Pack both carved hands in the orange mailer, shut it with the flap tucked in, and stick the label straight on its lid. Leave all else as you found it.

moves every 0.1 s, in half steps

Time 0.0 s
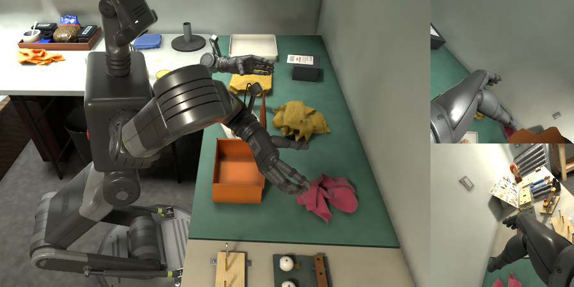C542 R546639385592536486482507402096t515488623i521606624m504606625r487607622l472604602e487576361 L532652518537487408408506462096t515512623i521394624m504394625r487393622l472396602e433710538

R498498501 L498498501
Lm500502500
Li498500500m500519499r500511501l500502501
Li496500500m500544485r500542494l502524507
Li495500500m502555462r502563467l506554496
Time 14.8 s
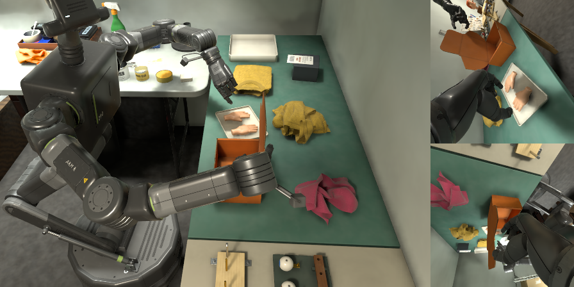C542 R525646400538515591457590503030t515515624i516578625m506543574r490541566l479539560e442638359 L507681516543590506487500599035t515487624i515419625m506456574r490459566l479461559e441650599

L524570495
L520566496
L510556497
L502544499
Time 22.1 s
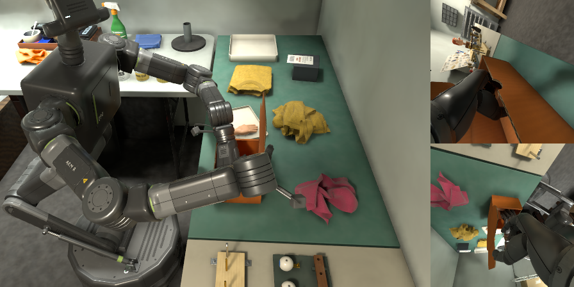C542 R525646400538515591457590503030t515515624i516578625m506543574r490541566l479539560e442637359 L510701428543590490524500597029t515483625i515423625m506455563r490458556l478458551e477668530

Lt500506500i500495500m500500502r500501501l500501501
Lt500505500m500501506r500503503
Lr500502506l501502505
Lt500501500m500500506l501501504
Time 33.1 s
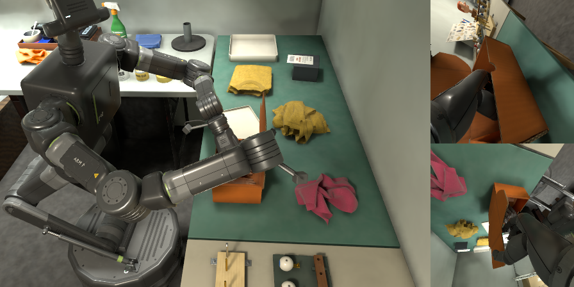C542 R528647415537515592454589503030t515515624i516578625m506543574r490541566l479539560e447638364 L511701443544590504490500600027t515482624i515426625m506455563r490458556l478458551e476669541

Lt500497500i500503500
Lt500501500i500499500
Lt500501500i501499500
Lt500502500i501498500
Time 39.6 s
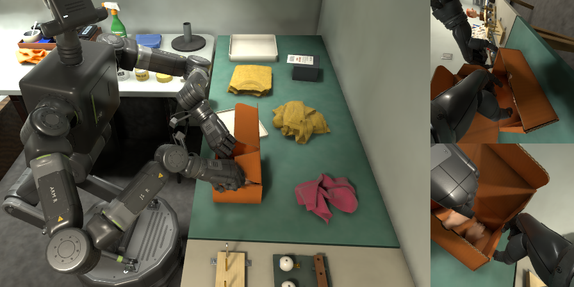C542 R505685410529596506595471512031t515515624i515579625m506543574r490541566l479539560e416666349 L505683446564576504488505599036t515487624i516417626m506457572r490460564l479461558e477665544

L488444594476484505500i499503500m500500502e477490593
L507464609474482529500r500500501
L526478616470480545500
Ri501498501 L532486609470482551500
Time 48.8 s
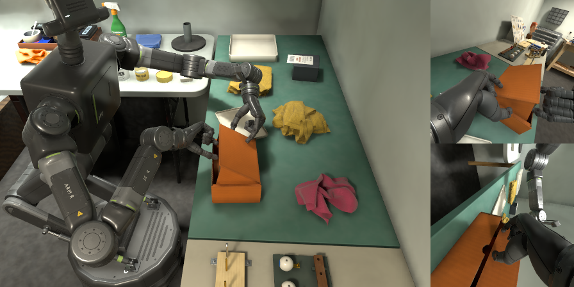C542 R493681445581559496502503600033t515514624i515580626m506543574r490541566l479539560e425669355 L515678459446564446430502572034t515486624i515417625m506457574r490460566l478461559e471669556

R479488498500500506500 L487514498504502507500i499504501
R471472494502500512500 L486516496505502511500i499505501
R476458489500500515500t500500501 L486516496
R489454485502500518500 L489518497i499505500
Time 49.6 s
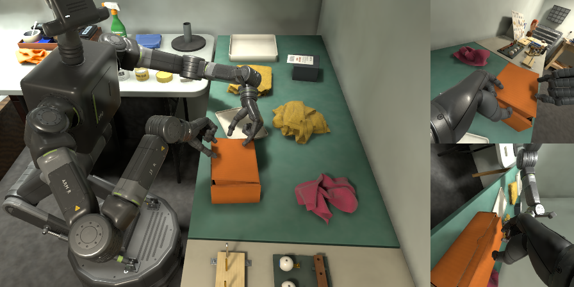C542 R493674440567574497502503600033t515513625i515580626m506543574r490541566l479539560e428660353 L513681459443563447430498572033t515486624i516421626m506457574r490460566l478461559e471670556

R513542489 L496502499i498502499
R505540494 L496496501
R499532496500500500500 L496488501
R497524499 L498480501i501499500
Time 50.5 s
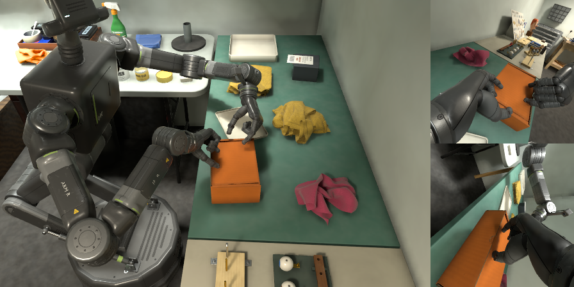C542 R495683439565576497502502600034t515514624i514581625m506543574r490541566l479539560e426664353 L512679458443563448431497572033t515486624i515420625m506457574r490460566l478461559e471669556

R500486500t500508500i501491500 L499476509t500492500i500508500
R501468497t500512500i501488500 L502454520501498497500t500488500i500512500
R504452486501500502500t500511500i501488500 L509444548503492489500t500492500i500508500
R506448473503500501500t501507499i501492499 L517440581506484479500t500492499i501509499m500500499r500499499l501499499
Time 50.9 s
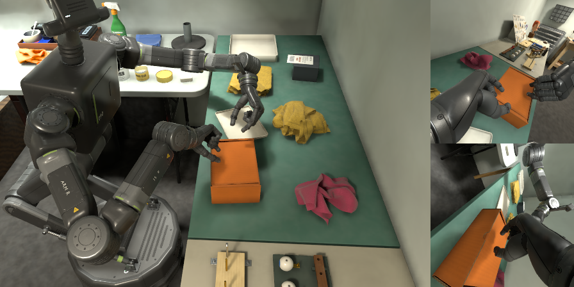C542 R496677437564577497502502600016t515525625i515569625m506543574r490541566l479539560e427661352 L514671465448567446428499569017t515476624i515431625m506457574r490460566l478461559e471665561

R512456457504500501500t502521493i503478493m500500498r500500497l500500498 L525448605506478471500t500501500i500501500m500500501r500499500l501500500
R516466445505498503500t500501500i500499500m500500501r500499500l501500500 L533456618508476464500t500498500i500502500
R518472438505498503500t500506499i500494499m500500499r500500499l500500499 L534464621509474462500t500496499i500505499m500500501
R520474437507498502500t499491503i498510503m500500501r500500502l500500501 L534462621509472462500t501482495i502519494m500500497r500500498l500499498e443468585
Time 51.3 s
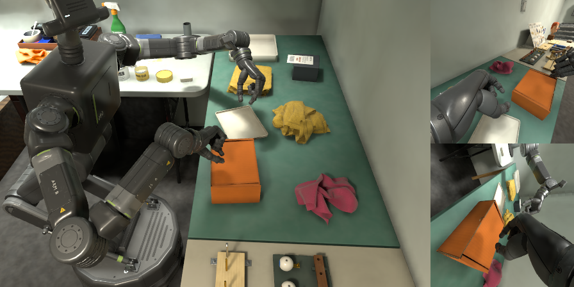C542 R499670425563578501501498600003t516533623i516560624m506543573r490540565l479539559e422656348 L522662490477579444418516555011t515472623i515436624m506457574r490459566l479461559e463659578

R516478445505498503500 L534464621510472463500t500501500i500499500m500499500r500501500l500499500
R513482456505498503500m500500501 L533464620510474463500t500493499i501506499m500500499r500500499l500500499
R507488475 L534472623508474464500t499508503i498489503m500500502r500500501l500500501
R501496491 L534480621508474464500i499494502
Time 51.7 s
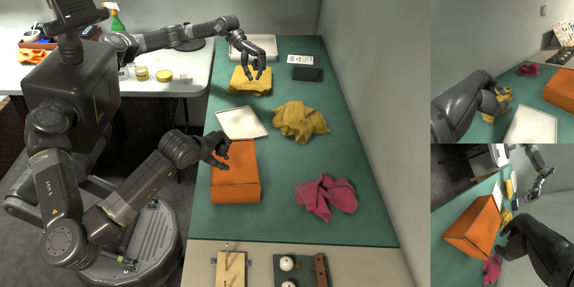C542 R501667418561579504499495600012t515528624i515566625m506543574r490540566l479539559e419655346 L531656515510584447415535540006t515468623i516438624m507457574r491460565l479461559e449653593

L534490623508476466500l500500501
L536498623507476468500
L537510625506478471500e440476536
L536518621506480473500
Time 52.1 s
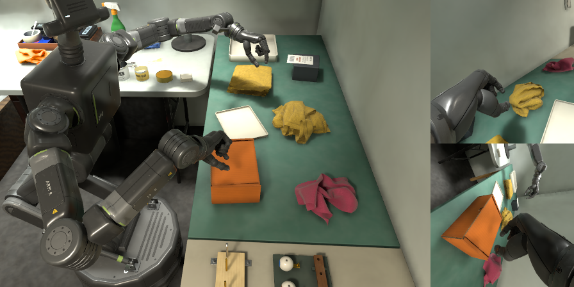C542 R502667418561579504500495600012t515527624i515566625m506543574r490540566l479539559e419655346 L540657542537582455420552529012t515472624i515434626m507457575r490460566l479461559e436649602

L536522621506480473500
L535526619507482475500
L535526619507482475500
L538528620507482475500
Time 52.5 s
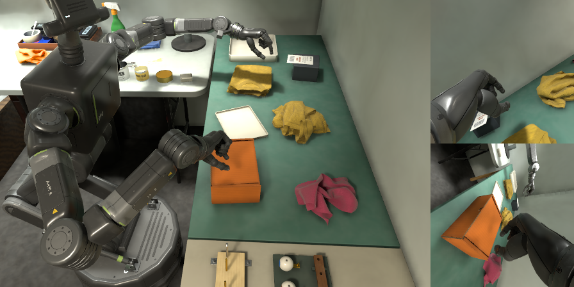C542 R502667418561579504500495600012t515527624i515566625m506543574r490540566l479539559e419655346 L548662567556575465427565521012t515472624i515434626m507457575r490460566l479461559e429648605

L538528620507482475500
L537528618507482475500
L535526617507482475500
L532526609507482477500
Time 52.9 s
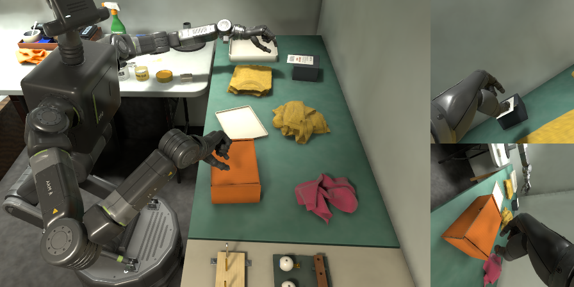C542 R502668418561579504500495600012t515527624i515566625m506543574r490540566l479539559e419655346 L557668593572564476437576515012t515472624i515434626m507457575r490460566l479461559e431663600

L524520585505486482500e534550462
L517512553505490488500
R497498497 L509502529504494492500
L502500512
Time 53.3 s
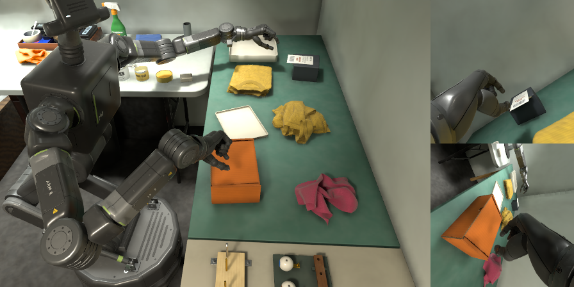C542 R502668418561579504500495600012t515527624i515566625m506543574r490540566l479539559e419655346 L561671604579559482442581513012t515472624i515434626m507457575r490460566l479461559e437670594

L499498503
hold
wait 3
L499492496
R497498497
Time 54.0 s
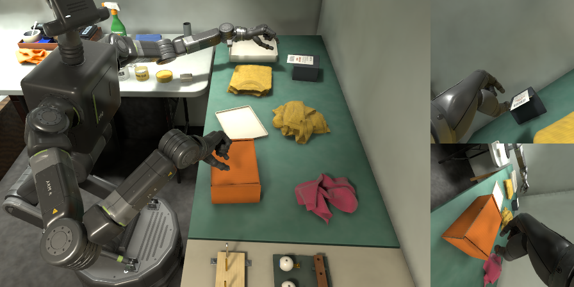C542 R502668418561579504500495600012t515527624i515566625m506543574r490540566l479539559e419655346 L561671604579559482442581513012t515472624i515434626m507457575r490460566l479461559e437670594

hold
hold
hold
L509514495499498498500t500498500i500502500
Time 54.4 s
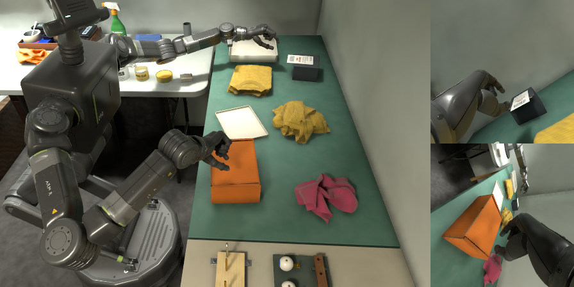C542 R502667418561579504500495600012t515527624i515566625m506543574r490540566l479539559e418655346 L561671604579559482442581513012t515472624i515434626m507457575r490460566l479461559e437670594

L521532493499496498500t501492498i501508498m500500499r500500499l500500499
R499500498 L532548490500496500500t500497500i500503500r500500501l500500501
L539552490500496500500t501494499i501506499r499500500l501500500
L540550487500496500500t501488496i502512496m500500497r499500498l500500498
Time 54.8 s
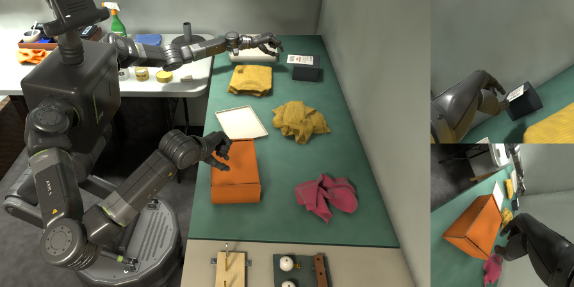C542 R502668418561579504500495600012t515527624i515566625m506543574r490540566l479539559e419655346 L568681602579559484442581511003t516466624i516441625m507457574r490460566l479461559e445674587

L539538490t500499500i500502500m500500501r499500500l501500500
L535520491502498499500t499505502i499494502r500500501l500500501
L531506492
L527498494500498500500
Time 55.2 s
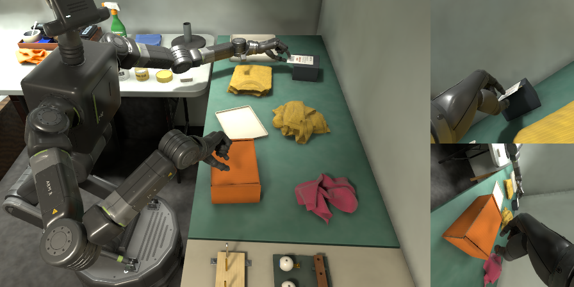C542 R502668418561579504500495600012t515527624i515566625m506543574r490540566l479539559e418655346 L576686601580558485443581511006t515468625i516438626m507457575r490460566l479461560e455672579

L523496493
L513496496
hold
hold
hold
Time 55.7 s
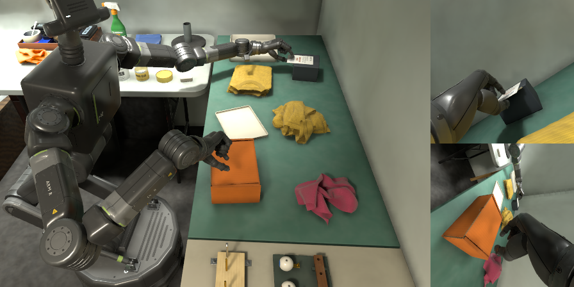C542 R502668418561579504500495600012t515527624i515566625m506543574r490540566l479539559e418655346 L579686600580559485442581510007t515469625i516438626m507457575r490460566l479461560e460669576

hold
hold
L496498499
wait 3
Lt500493500i500506500
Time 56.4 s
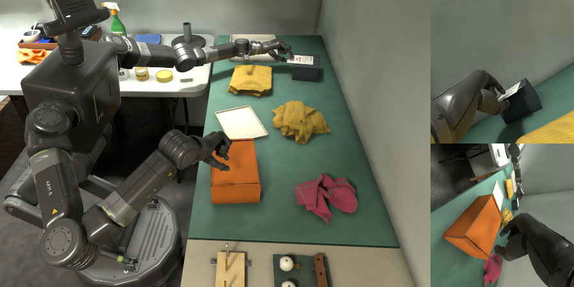C542 R502668417561579504500495600012t515527624i515566625m506543574r490540566l479539559e418655346 L578686600580559485442581510006t515468625i516438626m507457575r490460566l479461560e460669576

hold
Lt500493500i501507500
Lt500494499i501507499
Lt500498499i501505499
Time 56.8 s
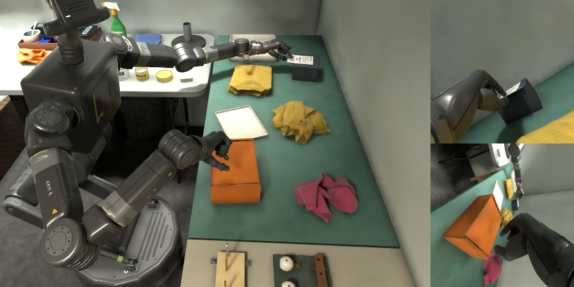C542 R502668417561579504500495600012t515527624i515566625m506543574r490540566l479539559e418655346 L578686600580558485442581510000t515461625i516444626m507457575r490460566l479461560e460669576

Lt501494498i501507498m500500498r500500499l500500499
Lt501491497i502510496m500500497r500500497l501500497
Lm500500497
L499490498i502510496m500500497r500500497
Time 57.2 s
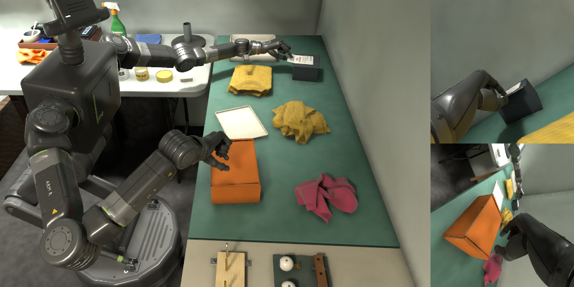C542 R502668417561579504500495600012t515527624i515566625m506543574r490540566l479539559e418655346 L579686600580558485443581510000t515459624i517445626m507457572r490460563l479461557e460669576

L499476498m500500497r500500497l501500497
L499460498m500500497
L497448499i501509497m500500497r500500497
L494436500502502499500m500500497r500499497l500500498
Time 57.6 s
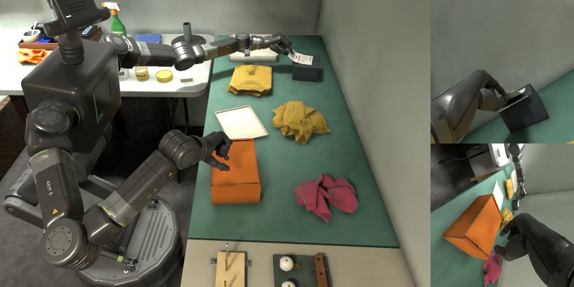C542 R502668418561579504500495600012t515527624i515566625m506543574r490540566l479539559e418655346 L579678600580559485442581510000t515458624i517447625m507456568r490460560l479461555e458668578

L490426501500506500500m500500497l500500498e487472527
L484418497500510500500m500500497r500499497l500500498
L479414488500512500500
L470426459499518498500m500499498r500499498l500499499
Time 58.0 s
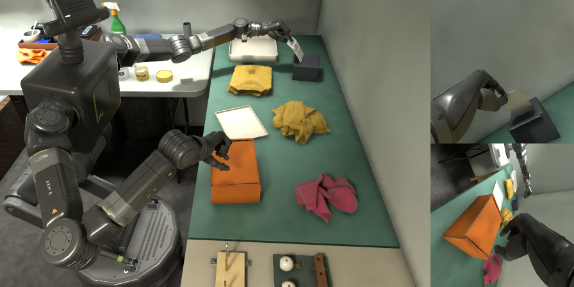C542 R502668418561579504500495600012t515527624i515566625m506543574r490540566l479539559e418655346 L576662598578559480443581515000t515458624i517447625m507456565r490459557l479460552e455663584

L458448421499528498500
L449474392500534500500
L447484378500536500500i501507498m500499499r499499499l500499499e463516522
L448490374500536500500e469514516
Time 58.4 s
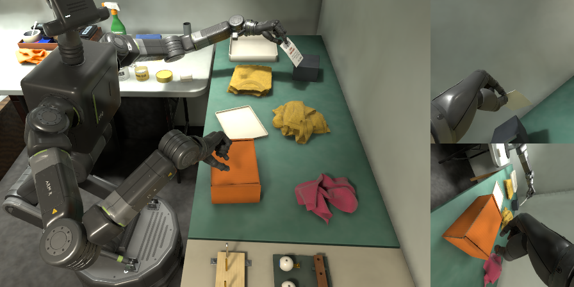C542 R502668418561579504500495600012t515527624i515566625m506543574r490540566l479539559e418655346 L567657579573559465447581526000t515458624i517447625m507455564r490458556l478459552e447666590

L448492374500536500500e479514507
L448492374500536500500e487514500
L448490374499536498500e496514495
L448492376500536500500e503514491
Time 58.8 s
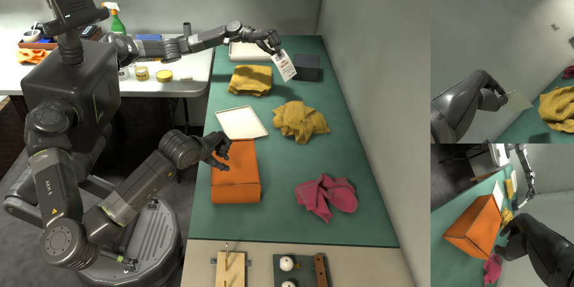C542 R502668417561579504500495600012t515527624i515566625m506543574r490540566l479539559e418655346 L555656549560559446457581540000t515458624i517448625m507455563r490458556l478459551e444668591

L448492376498536501500e510514486
L449492378498534501500e514514483
L449494378500532500500e518514478
L450494380500530500500e519514475
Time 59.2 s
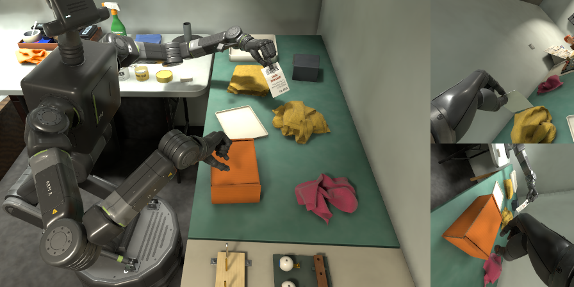C542 R502668417561579504500495600012t515527624i515566625m506543574r490540566l479539559e418655346 L544655523545559433467581549000t515458624i517448625m507455563r490458556l478459551e446671588

L449498378499530498500e523514472
L451500383499526498500t502493498i501507497r500499500l500499500
L449500384500526500500
L449500384500524500500
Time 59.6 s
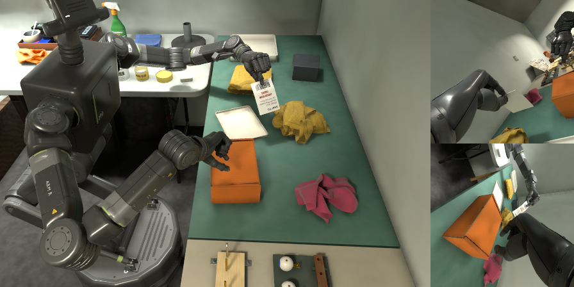C542 R502668417561579504500495600012t515527624i515566625m506543574r490540566l479539559e418655346 L535655501534559426476581554000t515458624i517448625m507455563r490457556l478458551e451674582

L449500384500524500500e531512459
L450500386500524500500e532510456
L449502384500524500500e536510449
L449502384500524500500e536512442
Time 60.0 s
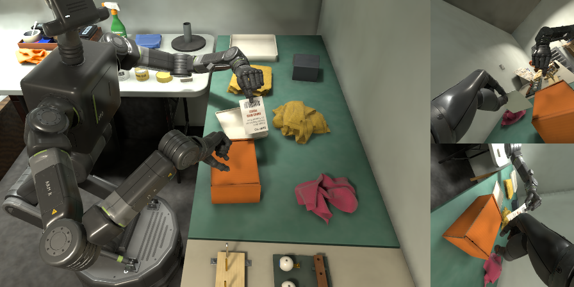C542 R502668417561579504500495600012t515527624i515566625m506543574r490540566l479539559e418655346 L523656473519559422487581558000t515458624i517447625m507455563r490457556l478458551e458676572

L449500384498524501500e537510436
L449502384500522500500e535508432
L450502388500522500500e534506427
L458500406500520500500e527504433
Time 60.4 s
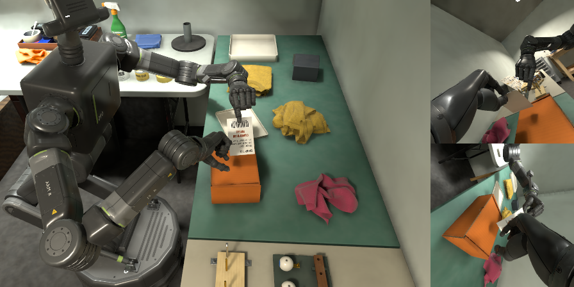C542 R502668417561579504500495600012t515527624i515566625m506543574r490540566l479539559e418655346 L512657449505559420496581559000t515458624i517447625m507455563r490457556l478458551e465678559

L468500430500514500500e519504448
L481500460499508498500e511502469
L488498481
L494496495498502501500
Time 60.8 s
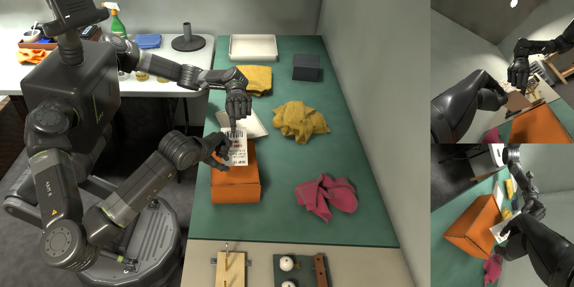C542 R502668417561579504500495600012t515527624i515566625m506543574r490540566l479539559e418655346 L508657441501559419500581559000t515458624i517447625m507455563r490457556l478458551e468678551

hold
L499498503500500500500
hold
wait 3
L499498504
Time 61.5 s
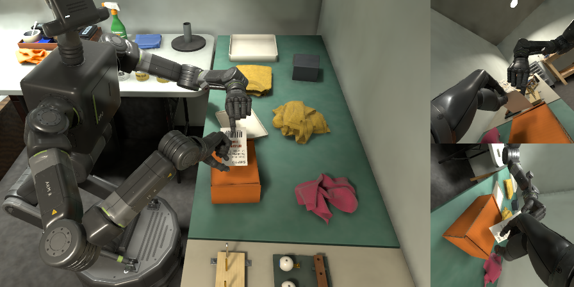C542 R502668417561579504500495600012t515527624i515566625m506543574r490540566l479539559e418655346 L508657441501559419500581559000t515458624i517447625m507455563r490457556l478458551e468678551

hold
hold
L499498503
hold
L499500503
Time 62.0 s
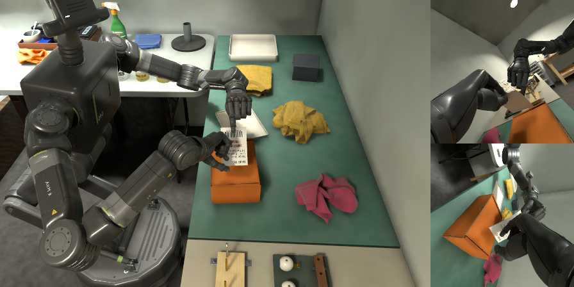C542 R502668417561579504500495600012t515527624i515566625m506543574r490540566l479539559e418655346 L508657441501559419500581559000t515458624i517447625m507455563r490457556l478458551e468678551

L499514498500492506500
L501530496500486515500
L499540498499484517500
L501540504498486515500
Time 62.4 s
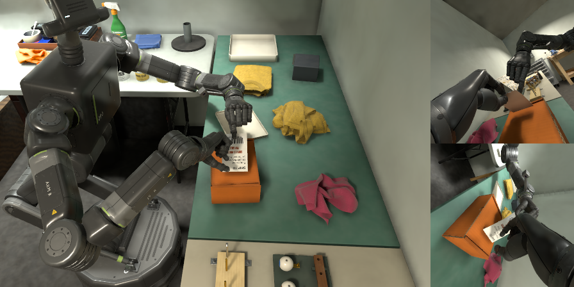C542 R502668417561579504500495600012t515527624i515566625m506543574r490540566l479539559e418655346 L509664440502559419487580558000t515458624i517447625m507455563r490457556l478458551e466681553

L500534513
R499498504 L499528517t503493498i501507498
R507508515 L498526520
R515518529 L498528520
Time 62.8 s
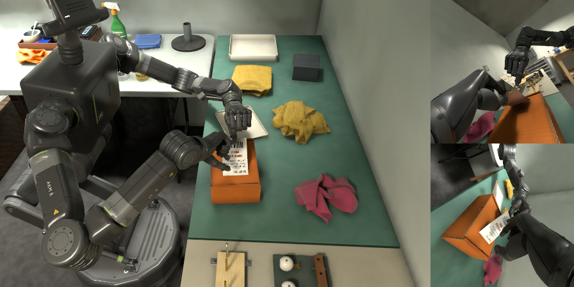C542 R503669419561579504500495600012t515527624i515566625m506543574r490540566l479539559e419655346 L509670443503559419484580558000t515458624i517447626m507455563r490457556l478458551e462685555

R523528539 L500528519
R524530543 L501528516
R520532538 L498526515
R513532534 L497526511
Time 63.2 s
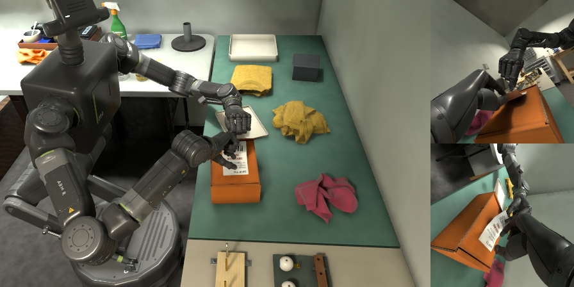C542 R508676427561579504500495600012t515527624i515566625m506543574r490540566l479539559e426659351 L509677447503559419484580558000t515458624i517447626m507455563r490457556l478458551e458688556

R504534526e510512512 L497522509
R500534519 L498520507
R499528511 L497512505
R498522507 L499504503
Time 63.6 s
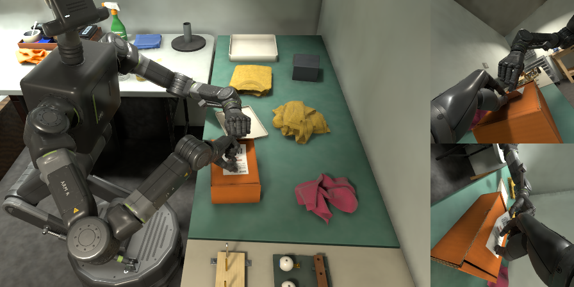C542 R508682430562579504500495600012t514528624i515566625m506543574r490540566l479539559e427662353 L509681448503559419484580558000t515458624i517447626m507455563r490457556l478458551e456691556

R499520503 Le504494505
R498524501
hold
R500522500t505499501
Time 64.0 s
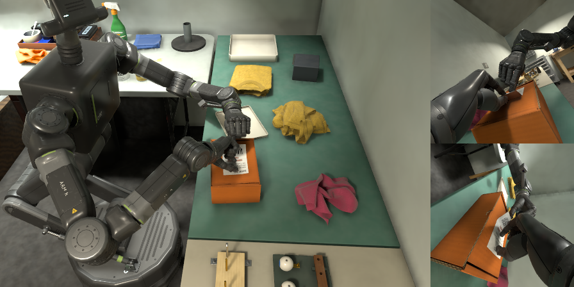C542 R508683430563577504500495600012t511528624i515566625m506543574r490540566l479539559e426663353 L509681448503559419484580558000t515458624i517447626m507455563r490457556l478458551e456690556

Rt506499501i500501501
Rt507499501
Rt508499501 Lt503495498i501505498
L501490497t501498499i500502499
